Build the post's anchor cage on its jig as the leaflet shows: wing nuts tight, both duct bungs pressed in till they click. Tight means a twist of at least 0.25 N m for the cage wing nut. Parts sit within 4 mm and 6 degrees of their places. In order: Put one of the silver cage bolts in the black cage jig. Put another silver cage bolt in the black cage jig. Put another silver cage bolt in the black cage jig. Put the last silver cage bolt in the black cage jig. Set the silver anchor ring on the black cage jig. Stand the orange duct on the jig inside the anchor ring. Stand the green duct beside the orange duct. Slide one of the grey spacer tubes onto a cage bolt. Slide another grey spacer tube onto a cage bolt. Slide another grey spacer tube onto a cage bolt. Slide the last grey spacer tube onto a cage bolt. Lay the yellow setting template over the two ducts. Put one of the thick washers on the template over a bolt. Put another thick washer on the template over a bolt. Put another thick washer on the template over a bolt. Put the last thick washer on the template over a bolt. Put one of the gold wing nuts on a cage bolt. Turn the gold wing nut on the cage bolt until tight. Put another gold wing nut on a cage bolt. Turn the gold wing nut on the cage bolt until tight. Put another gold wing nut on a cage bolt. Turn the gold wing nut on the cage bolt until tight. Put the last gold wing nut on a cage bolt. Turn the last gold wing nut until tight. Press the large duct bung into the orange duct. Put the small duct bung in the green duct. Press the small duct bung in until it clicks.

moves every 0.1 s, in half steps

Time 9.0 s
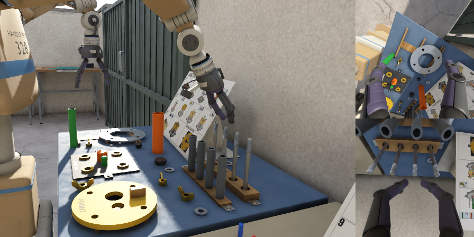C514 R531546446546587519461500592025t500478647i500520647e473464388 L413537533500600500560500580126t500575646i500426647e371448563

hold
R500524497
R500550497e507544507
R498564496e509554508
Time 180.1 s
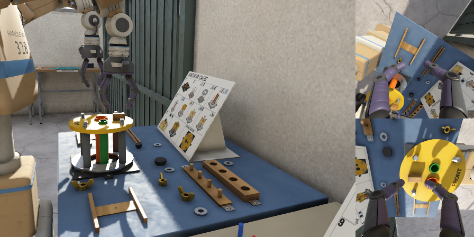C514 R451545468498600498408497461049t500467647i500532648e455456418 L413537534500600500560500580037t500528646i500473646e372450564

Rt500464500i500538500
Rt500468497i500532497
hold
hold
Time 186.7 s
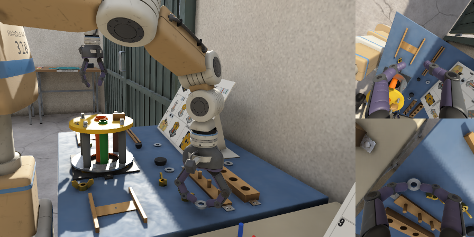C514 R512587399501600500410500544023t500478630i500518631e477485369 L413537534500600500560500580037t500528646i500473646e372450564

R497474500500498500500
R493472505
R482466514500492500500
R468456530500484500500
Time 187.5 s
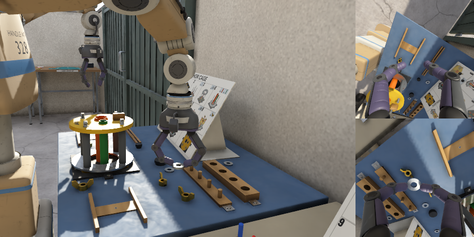C514 R497569415501600500401501515023t500478630i500518631e477473370 L413537534500600500560500580037t500528646i500473646e372450564

R422444576499452501500
R421446580499450501500
R421448580499450501500
R421452577500450503500
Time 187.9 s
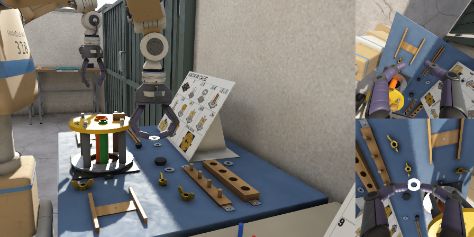C514 R480558432501600500403500477023t500478630i500518631e475466382 L413537534500600500560500580037t500528646i500473646e372450564

R421452577501452501500e476464569
R420454579501454501500e469462574
R424458574500460500500
R432466568500468500500
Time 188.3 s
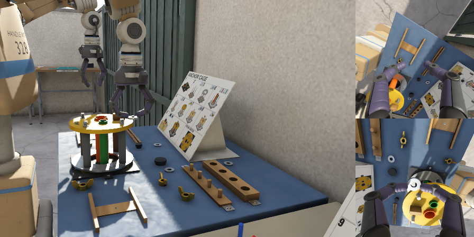C514 R464549449501600500415501447023t500478630i500518631e468458398 L413537534500600500560500580037t500528646i500473646e372451564

R444480554501476501500
R461494535501484501500
R477500520501492501500
R491502508
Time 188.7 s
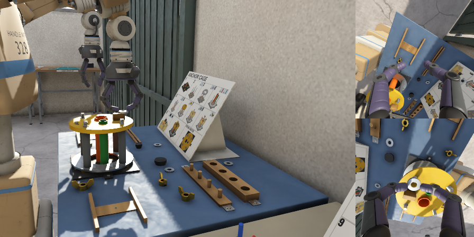C514 R456548457500600500421500439023t500478630i500518631e464457406 L413537534500600500560500580037t500528646i500473646e372450564

R496500502
hold
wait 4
R500498494
hold
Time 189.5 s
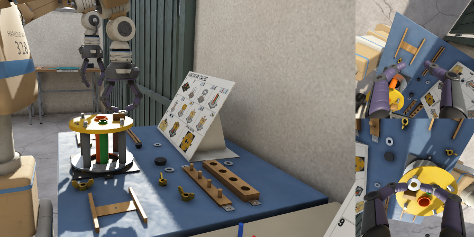C514 R456548457500600500421500439023t500478630i500518631e464457407 L413537534500600500560500580037t500528646i500473646e372451564

R500498494
hold
hold
R497512497500498497500
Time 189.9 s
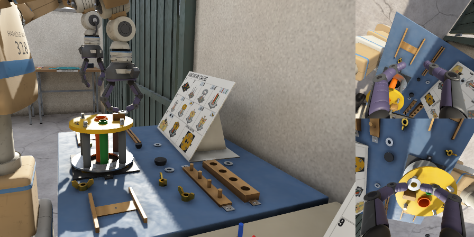C514 R456548456500600500421500439023t500478630i500518631e464457407 L413537534500600500560500580037t500528646i500473646e372451564

R494524498
R493528496499500499500
R497524497
R497520497
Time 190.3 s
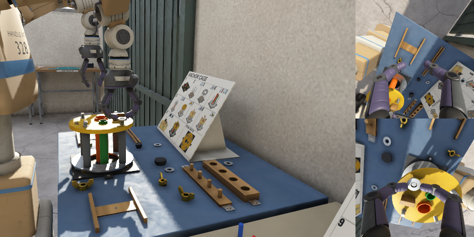C514 R456554457501600499421500439023t500478630i500518631e464461409 L413537534500600500560500580037t500528646i500473646e372451564

R498518496501500499500
R500510497
Rt500507497i500492497
hold
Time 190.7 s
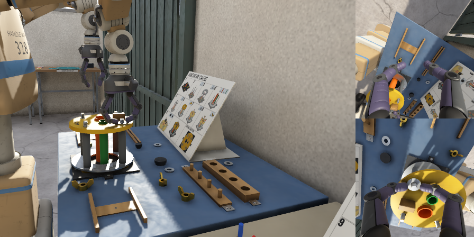C514 R456556456502600500421501439023t500478630i500518631e464463409 L413537534500600500560500580037t500528646i500473646e372450564

hold
Rt500503498i500495498
Rt500499500i500499500
Rt500497500i500502500
Rt500495500i500505500
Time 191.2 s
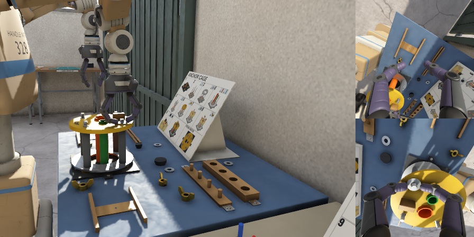C514 R456556457502600500421501439025t500477630i500519631e464463409 L413537534500600500560500580037t500528646i500473646e372451564

Rt500492500i500510500
Rt500495500
Rt500498500
Ri500502499
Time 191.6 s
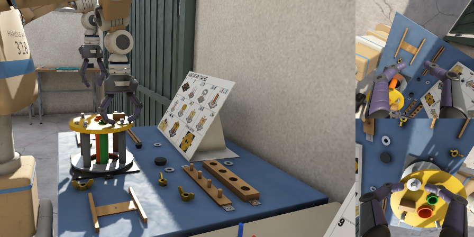C514 R456556457502600500421501439040t500471630i500528631e464463409 L413537534500600500560500580037t500528646i500473646e372451564

hold
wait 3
R498474496
R501452496500498500500
R510450495499496499500
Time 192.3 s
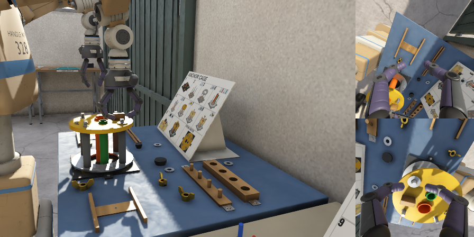C514 R456552456502600500421501438040t500471630i500528630e464459408 L413537534500600500560500580037t500528646i500473646e372450564

R522464496496492499500
R542488495494488495500
R559518494493484493500
R573548493491478492500
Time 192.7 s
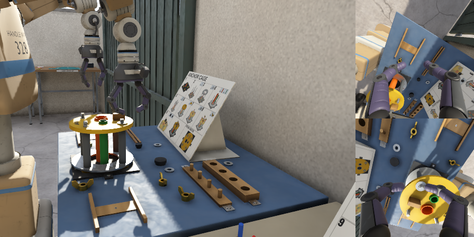C514 R465550456505600496427501432040t500471630i500528630e462458409 L413537534500600500560500580037t500528646i500473646e372451564

R582570492489470488500
R586584490489466485500
R583588491490466484500e498576530
R575588491492470485500e501596523
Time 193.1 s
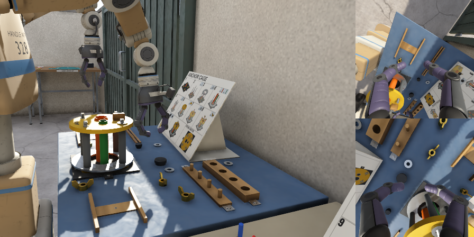C514 R483567455515598490444500417040t500471630i500528630e462470416 L413537534500600500560500580037t500528646i500473646e372451564

R560580492493476486500e496590520
R539566492496482489500e494570513
R520544496498490493500e491552508
R507522495
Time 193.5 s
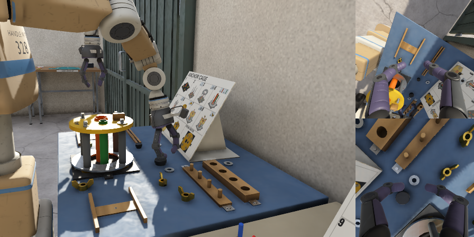C514 R493581454522597489456500410040t500471630i500528630e461485418 L413537534500600500560500580037t500528646i500473646e372450564

R501508496500498497500
hold
hold
R497498497
hold
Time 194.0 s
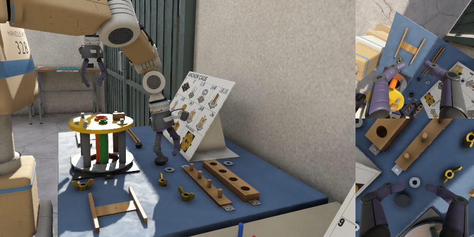C514 R493582454523597489456500410040t500471630i500528630e461486418 L413537534500600500560500580037t500528646i500473646e372450564

R497500497
R497514497
R496528496e490534505
R498532496e489540504
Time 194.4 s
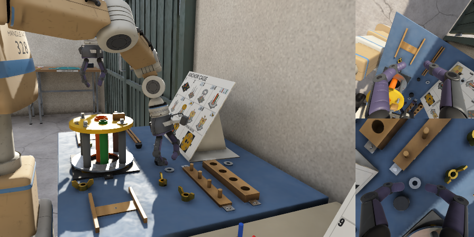C514 R493586454523597488456500410040t500471630i500528630e460489419 L413537534500600500560500580037t500528646i500473646e372450564

R498532496e486538504
R497524497e486530507
R497516497e488522505
R498508496e492514503
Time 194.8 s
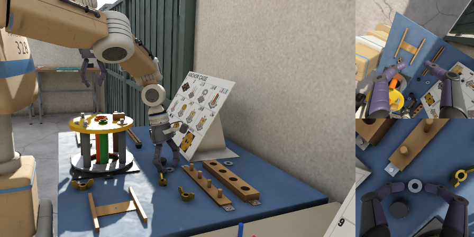C514 R493592454523597488456500410040t500471630i500528630e458495420 L413537534500600500560500580037t500528646i500473646e372450564

R498502496
R498498496
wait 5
R497496495
hold
hold
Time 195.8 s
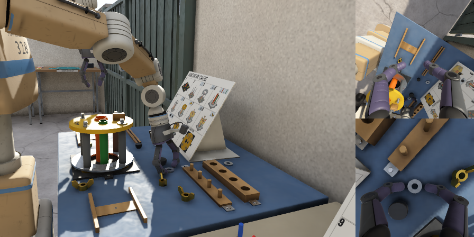C514 R493592454523597489456500410039t500471630i500528630e458496420 L413537534500600500560500580037t500528646i500473646e372450564

hold
Rt500506500i500495500
hold
hold
Rt500502500i500495500
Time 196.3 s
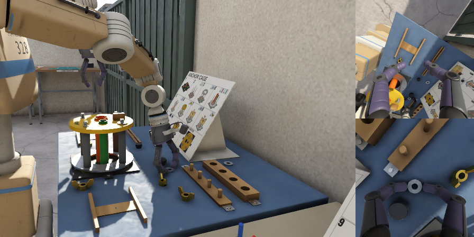C514 R493592454523597489456500410029t500477630i500523630e458496420 L413537534500600500560500580037t500528646i500473646e372450564

Ri500495500
Rt500502500i500495500
Rt500503500i500495500
Rt500504500i500495500
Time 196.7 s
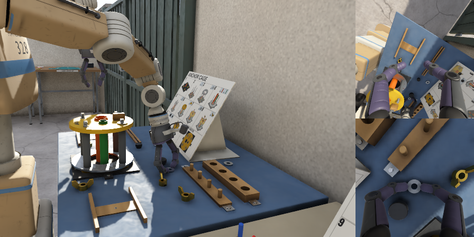C514 R493592454523597489456500410023t500479631i500519631e458496420 L413537534500600500560500580037t500528646i500473646e372450564

Rt500500499i500498499
Rt500502498i500495497
hold
Rt500504498i500494498
hold
Rt500505498i500493497
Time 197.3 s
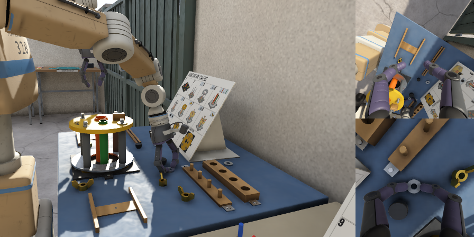C514 R493592454523597489456500410022t500478630i500518630e458496420 L413537534500600500560500580037t500528646i500473646e372450564

R497492497t500506498i500492497
R497484497
R498476496
R497474495t500504498i500494497
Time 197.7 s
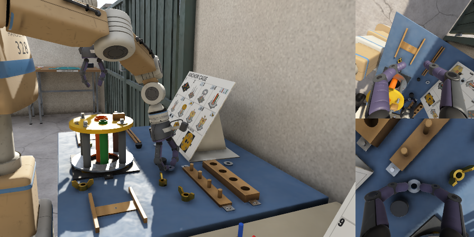C514 R493589454523597489456500410021t500479630i500518631e459494419 L413537534500600500560500580037t500528646i500473646e372450564

R498474496t500502499i500496498
R498474496
R496468496501498501500
R496460496501492501500
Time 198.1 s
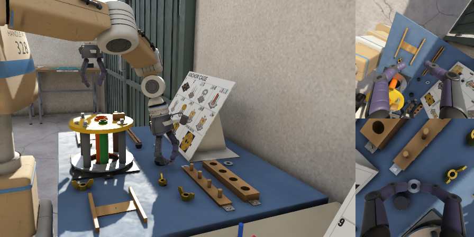C514 R493584454523597489457500410021t500479630i500517631e461490417 L413537534500600500560500580037t500528646i500473646e372450564

R487444494500482500500
R473420492500470500500
R453404490500456500500t500503499i500495498
R430400489499444501500e513404461
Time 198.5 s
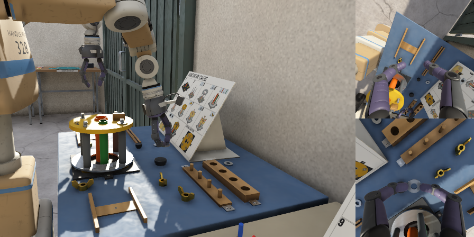C514 R487568453526597495478501403021t500479630i500517631e467476409 L413537534500600500560500580037t500528646i500473646e372450564

R411408486499436501500t500504498i500494497e497394470
R397416484499430501500t500505498i500493497e488402471
R390428483499428501500t500505497i500492496e487426472
R386436482497428503500t500506497i500491496e486442480
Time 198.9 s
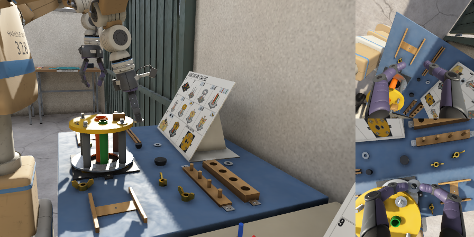C514 R467551451526596508527501404021t500479630i500517630e465456403 L413537534500600500560500580037t500528646i500473646e372451564

R381448483497430503500e481450491
R379458483499434501500
R386476484499444501500
R407498487499458501500
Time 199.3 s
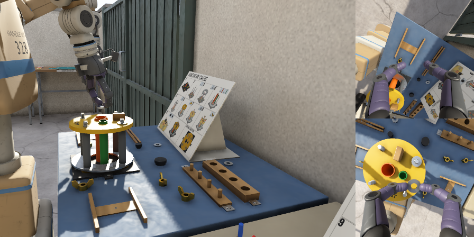C514 R442542448520596518568500427021t500479630i500517631e460447403 L413537534500600500560500580037t500528646i500473646e372451564

R434516490497470503500
R461528492500480503500t500505497i500493496
R481526494500490503500t500503499i500495498
R491514495499496501500i500496498
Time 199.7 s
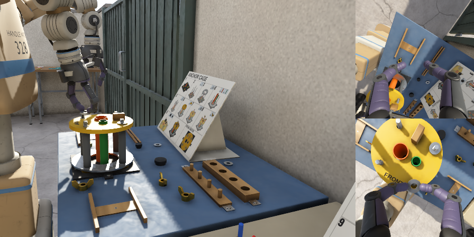C514 R433547447516597521579500439021t500479630i500517631e459450409 L413537534500600500560500580037t500528646i500473646e372450564

R496504499500498500500
hold
hold
hold
hold
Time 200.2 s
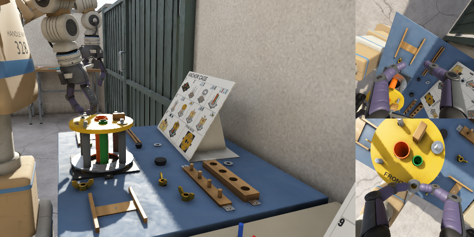C514 R433548447515597521579500439021t500479631i500517631e459450409 L413537534500600500560500580037t500528646i500473646e372450564

hold
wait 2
R501512496
R501526496501500501500
R501528496
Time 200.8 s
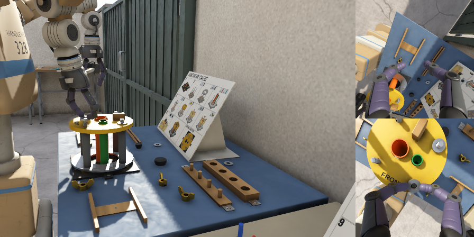C514 R433552447515597521579501439021t500479631i500517631e460453410 L413537534500600500560500580037t500528646i500473646e372450564

R498522496
R498522496
R498520496
hold
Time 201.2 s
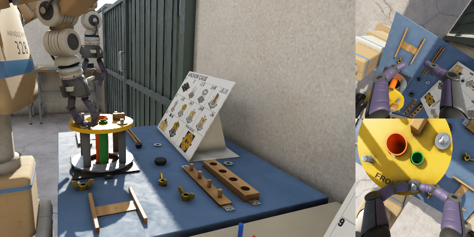C514 R433556447515597521579501439021t500479631i500517631e461458412 L413537534500600500560500580037t500528646i500473646e372450564

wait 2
R499500499t500501499i500498499
R499498499t500500499i500499500
Rt500498500i500502500
Rt500495500i500505500
Rt500491501i500511500
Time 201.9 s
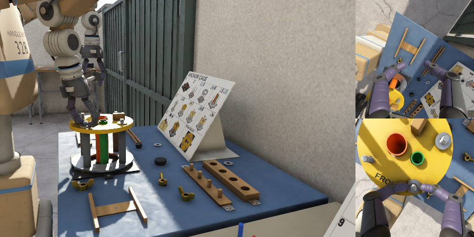C514 R433556447515597521579501439027t500476630i500520631e461458412 L413537534500600500560500580037t500528646i500473646e372450564

Rt500494500i500509500
hold
hold
hold
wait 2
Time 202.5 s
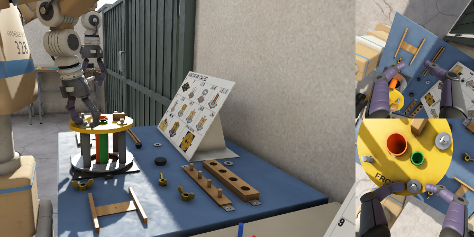C514 R433556447515597521579501439040t500471630i500528631e461458412 L413537534500600500560500580037t500528646i500473646e372450564

R498474496
R498450496
R497444497
R499454499
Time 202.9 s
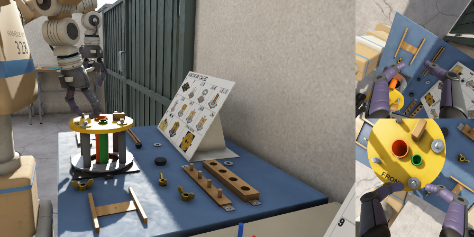C514 R433548447515597521579501439040t500471630i500528631e460452409 L413537534500600500560500580037t500528646i500473646e372450564

R500472497
hold
R499496499
hold
